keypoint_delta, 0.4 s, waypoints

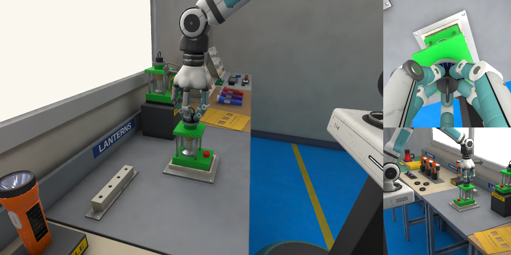R 9 240 599, 0 100 1, 100 0 -1, 23, tips 0 -19 147, 18 -6 147, 12 16 147, -11 16 147, -18 -6 147. Camera 428, 2 43 90, 100 -5 0

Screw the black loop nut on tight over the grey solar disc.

R501498501494500491502500506t500498499i502500499m501502499r499501499l499500500
